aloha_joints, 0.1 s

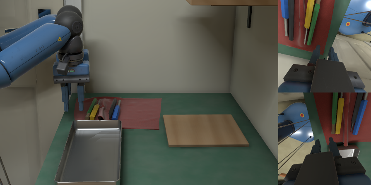R joints -49 12 100 0 -112 -52, 360 103 52, 1 0 -100, 98 18 1, 30. L joints 7 -15 130 -2 -113 -87, 330 255 49, 3 4 -100, -98 -19 -4, 30. Torso joints 668. Base. Camera 631 -980 464, -8 94 -32, 100 8 0
[0.126, -0.264, 2.268, -0.037, -1.970, -1.524, 0.31, -0.854, 0.218, 1.753, -0.008, -1.959, -0.903, 0.32, 0.668, 0.000, 0.000, 0.000]

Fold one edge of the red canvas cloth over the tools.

[0.124, -0.263, 2.267, -0.038, -1.971, -1.523, 0.31, -0.870, 0.230, 1.722, 0.002, -1.949, -0.886, 0.32, 0.668, 0.000, 0.000, 0.000]
